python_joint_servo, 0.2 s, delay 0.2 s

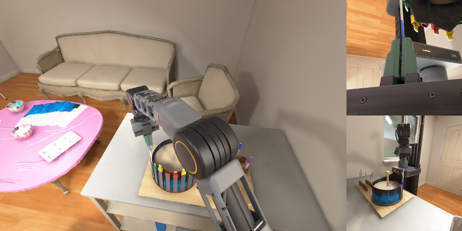R joints -43 39 70 3 89 9, 415 346 1071, -27 -17 -95, 55 -83 -1, 1. Torso joints 538. Base. Camera 23 180 1574, 74 12 -66, 16 -99 0
arm.servo_j([-0.751, 0.675, 1.226, 0.058, 1.558, 0.153])
arm.gripper.move(0.001)
torso.move(0.538)
base.move(0.000, 0.000, 0.000)

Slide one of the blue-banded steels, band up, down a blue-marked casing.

arm.servo_j([-0.751, 0.744, 1.303, 0.058, 1.413, 0.145])
arm.gripper.move(0.000)
